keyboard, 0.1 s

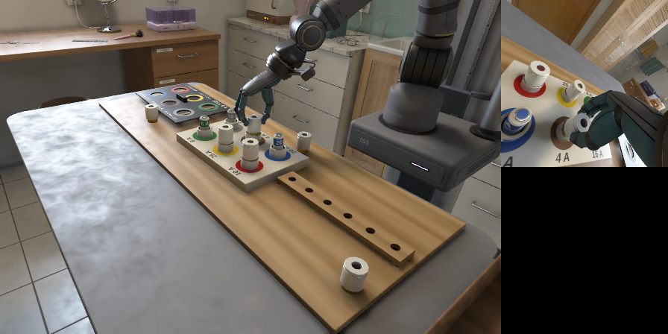R 23 322 742, 1 100 -2, -99 1 -10, 26, tips 12 20 104, 21 59 105, 5 59 105. Base. Camera 408, 2 52 86, 100 -4 0

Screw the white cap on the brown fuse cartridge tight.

> e9 x15
